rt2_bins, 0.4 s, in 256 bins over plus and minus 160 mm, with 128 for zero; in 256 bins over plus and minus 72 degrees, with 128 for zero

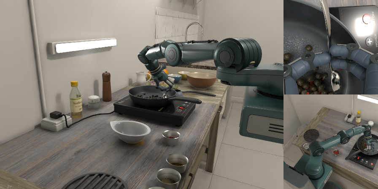R 514 -297 108, -32 -46 -83, -95 12 31, 0, tips 0 -7 106, 10 6 109, -10 6 109. Camera 159 744 426, 42 -86 -30, -90 -44 1

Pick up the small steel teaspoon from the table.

0 128 133 145 133 124 134 254 128 126 130 128 129 129 128 129 129
